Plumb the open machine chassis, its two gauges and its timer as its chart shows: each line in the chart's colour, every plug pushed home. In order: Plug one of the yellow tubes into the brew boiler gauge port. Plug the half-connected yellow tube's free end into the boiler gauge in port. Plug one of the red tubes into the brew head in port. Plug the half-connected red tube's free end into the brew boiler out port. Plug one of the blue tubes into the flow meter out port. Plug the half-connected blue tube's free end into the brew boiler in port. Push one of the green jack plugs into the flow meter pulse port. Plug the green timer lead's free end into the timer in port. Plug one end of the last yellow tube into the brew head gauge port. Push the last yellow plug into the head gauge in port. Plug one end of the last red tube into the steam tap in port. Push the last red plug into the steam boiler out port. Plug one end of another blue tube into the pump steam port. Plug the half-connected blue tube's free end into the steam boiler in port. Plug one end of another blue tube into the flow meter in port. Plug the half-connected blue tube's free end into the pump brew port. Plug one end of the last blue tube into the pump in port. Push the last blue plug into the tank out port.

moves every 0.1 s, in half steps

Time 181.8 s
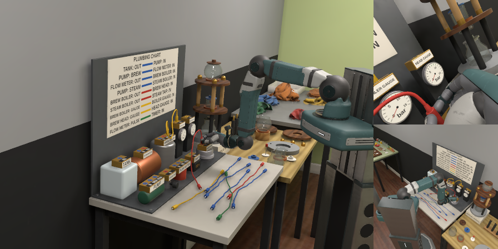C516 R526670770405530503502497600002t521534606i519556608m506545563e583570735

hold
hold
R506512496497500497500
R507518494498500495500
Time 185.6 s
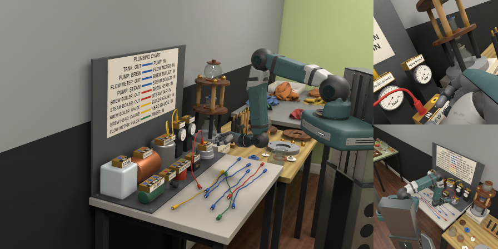C516 R544666757408540502500495600014t518527607i517567608m506543574e585563735

R517500423519478467500
R489508427526470461500
R474512432526466459500
R469514435526464459500
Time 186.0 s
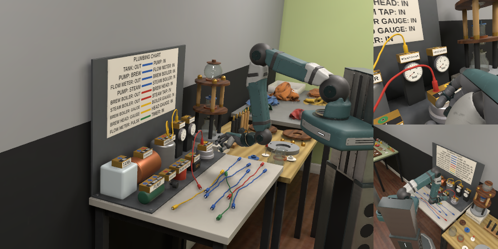C516 R543669743424564494476481595014t518527607i517567608m506543574e581557728

R469514437528464461500
R470514439527462463500
R470514437528462466500
R470514437527460468500
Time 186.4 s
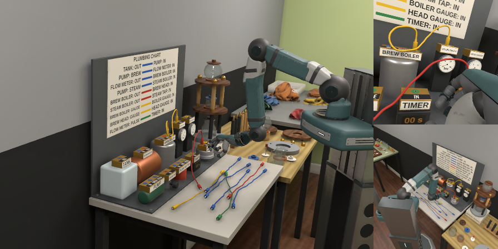C516 R537673731445583490446473580014t518527607i517567608m506543574e578551719

R470514437527458468500
R470514439527458468500
R472516438527456469500
R472516438528456472500
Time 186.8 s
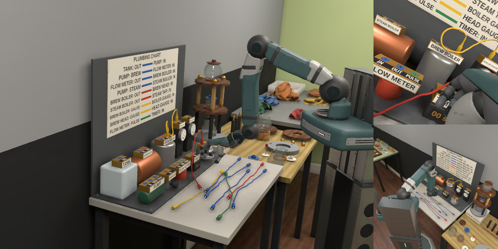C516 R533677719468595495419475554014t518527607i517567608m506543574e575547710

R472516438527456474500
R472514438526454476500
R474516439526454476500
R474516439526452478500
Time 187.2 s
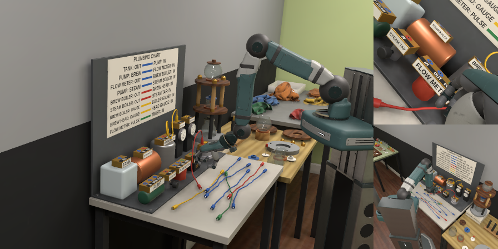C516 R528680707485599506403484520014t518527607i517567608m506543574e573545701

R475518437528452478500
R477520442524456481500
R481522450519462484500
R485526462515470489500
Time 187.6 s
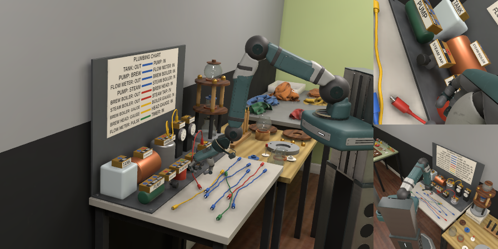C516 R524684697494598520401496489014t518527607i517567608m506543574e571546692

R490532470512478492500
R495534479507486494500
R495530490503494497500
R500520496
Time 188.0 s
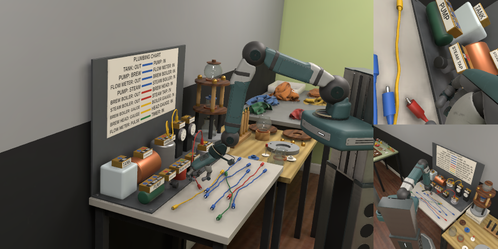C516 R522691694495597524402500480014t518527607i517567608m506543574e568552689

R501510498
hold
hold
hold
R502504490500498500500
